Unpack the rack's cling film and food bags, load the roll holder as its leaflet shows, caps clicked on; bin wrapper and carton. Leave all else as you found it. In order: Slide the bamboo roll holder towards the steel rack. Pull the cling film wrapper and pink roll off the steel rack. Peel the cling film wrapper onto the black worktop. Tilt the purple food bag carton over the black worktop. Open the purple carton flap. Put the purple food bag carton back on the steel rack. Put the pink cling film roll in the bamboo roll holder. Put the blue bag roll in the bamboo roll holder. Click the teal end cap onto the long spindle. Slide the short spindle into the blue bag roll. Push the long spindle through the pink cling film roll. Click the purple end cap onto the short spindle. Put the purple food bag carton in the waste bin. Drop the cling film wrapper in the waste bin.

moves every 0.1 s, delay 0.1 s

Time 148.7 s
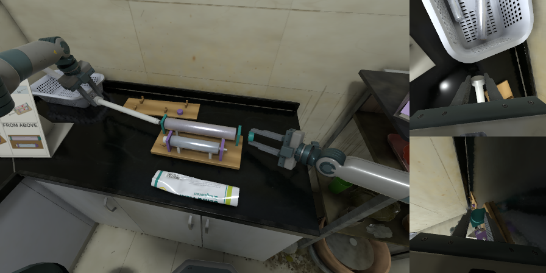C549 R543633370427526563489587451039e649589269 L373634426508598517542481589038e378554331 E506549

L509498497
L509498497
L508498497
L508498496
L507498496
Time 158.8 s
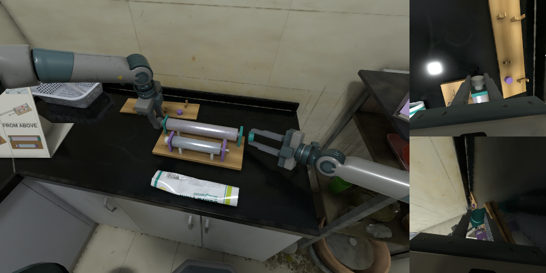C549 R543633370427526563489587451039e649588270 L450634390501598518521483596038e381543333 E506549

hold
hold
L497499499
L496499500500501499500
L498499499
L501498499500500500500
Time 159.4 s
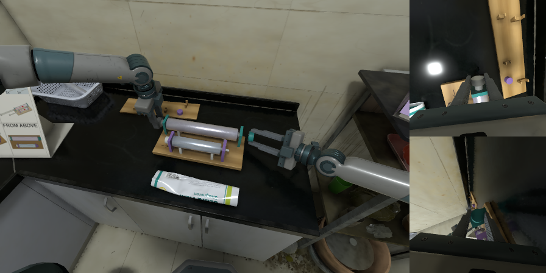C549 R543633370426526563489587451039e649588270 L450634390501598518522483596038e381543333 E506549

L503498498
hold
hold
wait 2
L498499500500500499500
L496499500
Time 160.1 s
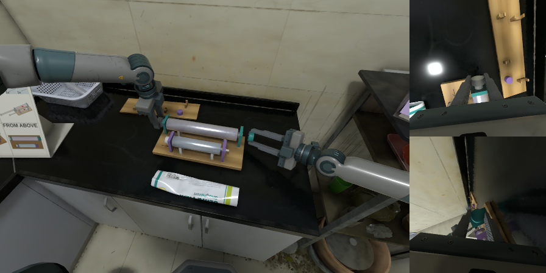C549 R543633370426526563489587451039e649588270 L450634390500598518521483596038e382543333 E506549

L498499499
L501499498500500499500
hold
hold
hold
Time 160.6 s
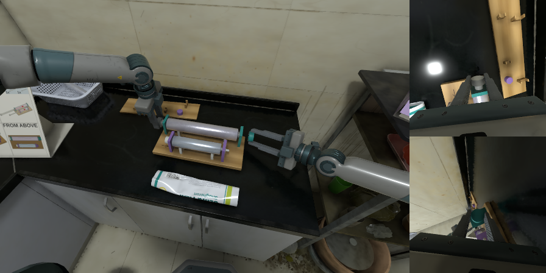C549 R543633370427526563489587451039e649588270 L450634390501598517521483596038e381543333 E506549

hold
L502499499
L505499498
L508499497
L509499497
L507499498
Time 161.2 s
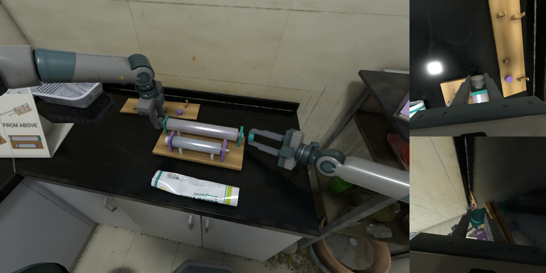C549 R543633370427526563489587451039e649588270 L452634390501598517521483596038e382543333 E506549

hold
hold
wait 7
Re499501502
hold
hold
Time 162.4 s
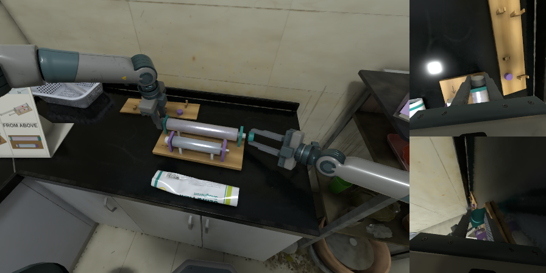C549 R543633370427526563489587451039e649588270 L453634390501598517522483596038e383543334 E506549

R495498497500503498500e495520491
R495498496499507495500e490537481
R496498496499512493500e485550474
R499497499499519491500e477564469
R504496502499524489500e469570470
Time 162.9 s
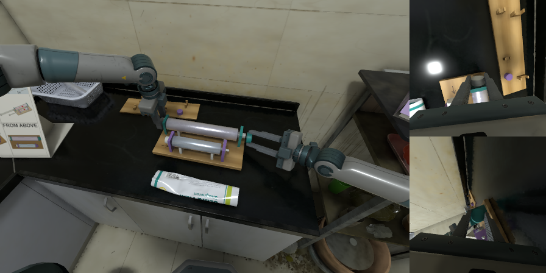C549 R540633368427529562492586450039e648594267 L453634390501598517522483596038e383543334 E506549

R506494504500522491500
R503495503500514495500
R497497502 L500499499
R493499502
R493500502
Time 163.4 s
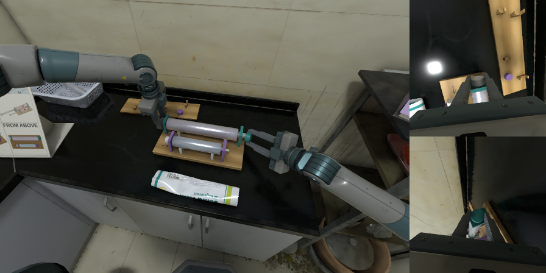C549 R540632369447537576489586451039e638614260 L454634390501598517521483596038e384543334 E506549

R495501503
R496501503501495503500
R495501502502488507500
R497500501502484509500
R497499499502483509500
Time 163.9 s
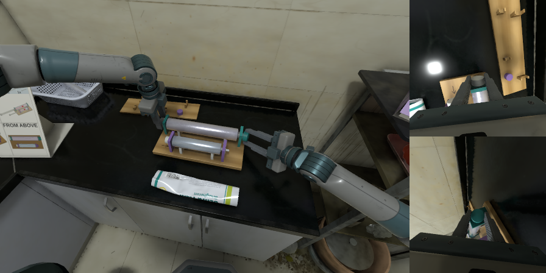C549 R538633371443535574489586451039e638613262 L453635390501598518522483596038e384543334 E506549

R500498500501486508500 L501498499500499499500
R499498500501491505500
R498498501
hold
L500499499
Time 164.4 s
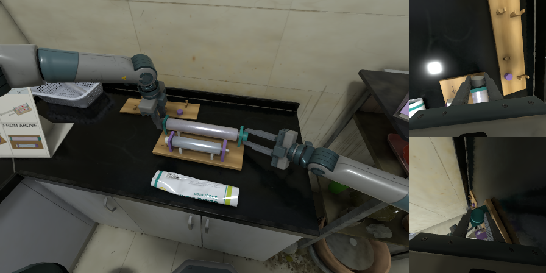C549 R537633371427526563489586451039e646596270 L453634389501598518521483596038e383543334 E506549

R498499499 L500499499
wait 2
R496499499 L502499499
R494499500 L504499498
R492499500 L505499498
R490499500 L507499498e507498504
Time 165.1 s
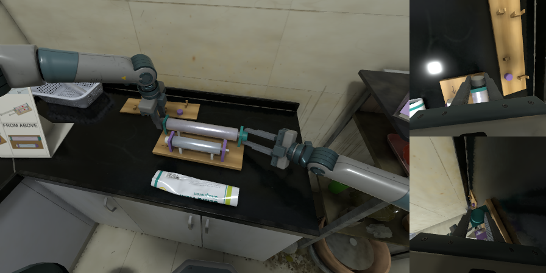C549 R537633371427527563489586451039e645596270 L453634390501598518521483596038e383543334 E506549

R490499500 L507499498
hold
R493498499 L505498498
R496498499 L503498498
R498498498 L500498499
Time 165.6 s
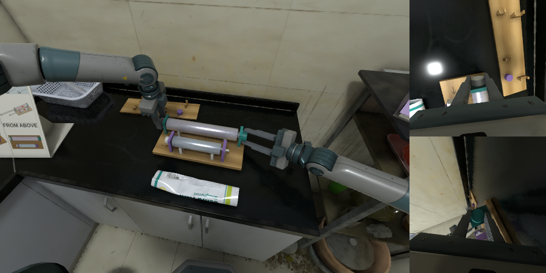C549 R537633371427527563489586451039e645598270 L453635390500598518521483596038e384542334 E506549

R500498498 L498498499
R501499498
hold
hold
hold
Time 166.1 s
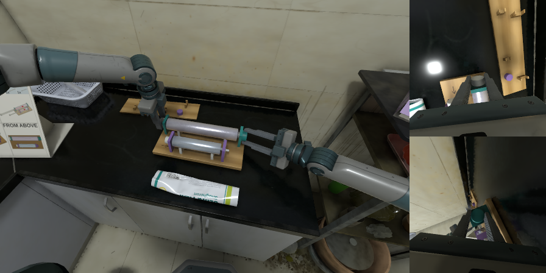C549 R537633371427526563489586451039e645596270 L453634389502598518521483596038e383543334 E506549

R501499498500500500515 L498499500500500500515
hold
hold
hold
R508498495
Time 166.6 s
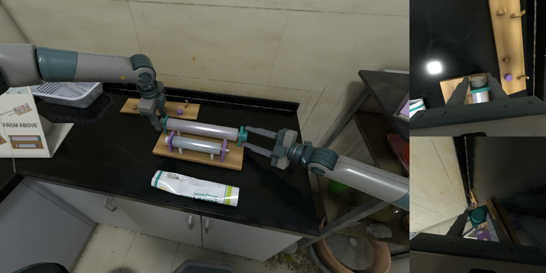C549 R537633371427526563489586451054e646596270 L453634390501598517521483596053e383543334 E506549

R522495486
R531488475501499497500
R529480465503497493500
R516473459504493489500
R502467457505490485500
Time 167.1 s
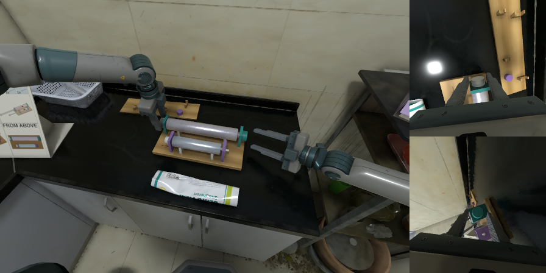C549 R545630364427528562492587452054e652587264 L453634390502598517521483596053e383543334 E506549

R490464461506488483500
R480464467507487482500e507452512
R473466475508486482488
R468468483509485482500
R463470491509484483500
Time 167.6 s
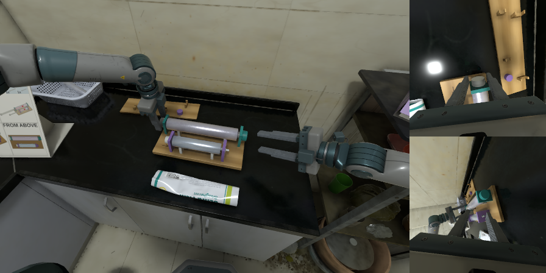C549 R542615350426540554520590461042e658567263 L453634390501598517521483596053e383542334 E506549

R460473498509484483500
R458475505509484484500
R456478510510484484500
R455481515510484485500e464460559
R455484519510484485500e459460558
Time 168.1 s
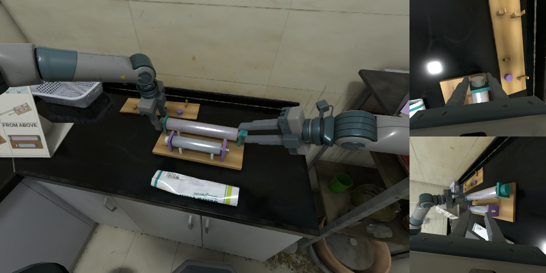C549 R526604350426552543549585482042e650553283 L453634390501598517521483596053e383542334 E506549

R455486523511484486500e455457555
R455489526511484486500
R456492529512483487500
R458495531512483487500
R459498533512484487500
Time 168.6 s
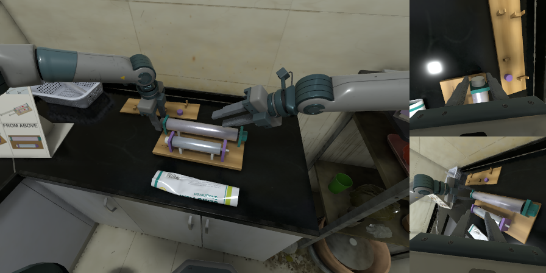C549 R507600360428561534567574509042e631536306 L453635390502598517521483596053e383543334 E506549

R461500535512484487500
R463503536512484488500
R466506537513484488500
R468509537513484488500 L501490497
R471511538513484488500 L500473494
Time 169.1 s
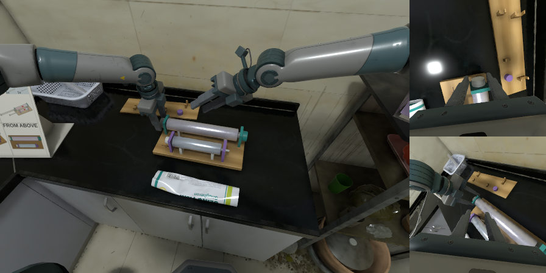C549 R491601375433569528574556538042e609528321 L453635389502598517521483596053e383543334 E506549

R474514538513483489500 L500458492
R477517539514483489500e458525520 L500451489
R480520539514484489500 L505458480497500501500
R483523539515484489500 L513473464493500501500e505483500
R487526539515485489500 L521487450488500501487
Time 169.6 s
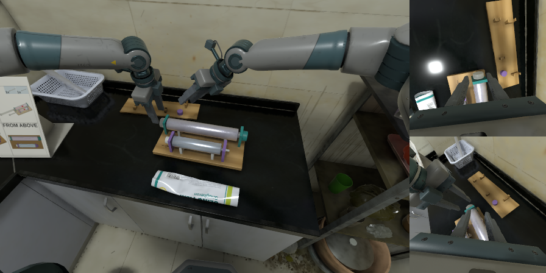C549 R479607392439575525568534564042e591536330 L453620386502598517521483596053e381535331 E506549

R491529539515485489500 L525496442486500502500
R494531539515485489500 L522499450487500502500
R497532538515485489500 L514500469
R499528531513488491500
R501517518508493494500 L503500495
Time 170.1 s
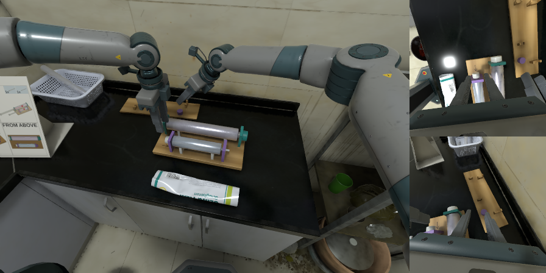C549 R474619409445579527554509584042e574549335 L461617367499600502521499598040e385532333 E506549

R502507507504497497500
hold
hold
hold
L500499499
